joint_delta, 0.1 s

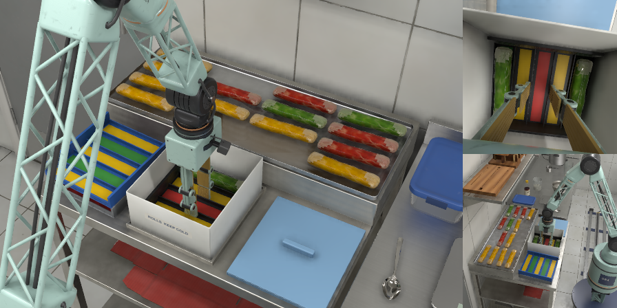R joints 90 24 131 0 25 -90, 32 -545 33, 0 0 -100, 0 100 0, 51. Torso joints 15. Base. Camera -560 349 1209, 35 -63 -69, -88 -48 0

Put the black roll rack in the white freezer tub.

R500500500499500501511 B500500500
